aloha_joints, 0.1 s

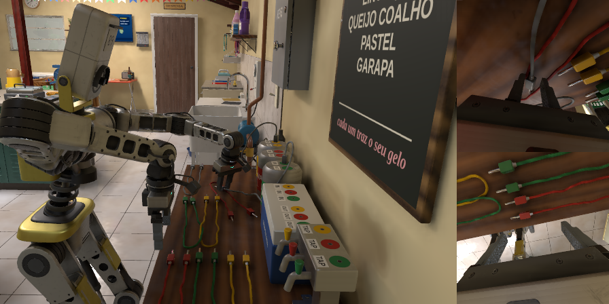R joints -30 121 24 126 108 -67 47, 344 -291 102, 0 0 -100, 0 -100 0, 110. L joints 81 29 -86 75 80 -103 -7, 500 205 26, -16 21 -96, -79 -61 -1, 32. Torso joints 411. Base. Camera 489 -1087 553, 2 96 -28, 100 -1 2
[1.411, 0.515, -1.499, 1.305, 1.400, -1.791, -0.128, 0.29, -0.517, 2.118, 0.419, 2.193, 1.880, -1.175, 0.812, 1.00, 0.411, 0.000, 0.000, 0.000]

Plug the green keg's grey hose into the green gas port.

[1.421, 0.535, -1.518, 1.326, 1.414, -1.781, -0.124, 0.29, -0.516, 2.118, 0.420, 2.192, 1.881, -1.177, 0.811, 1.00, 0.410, 0.000, 0.000, 0.000]
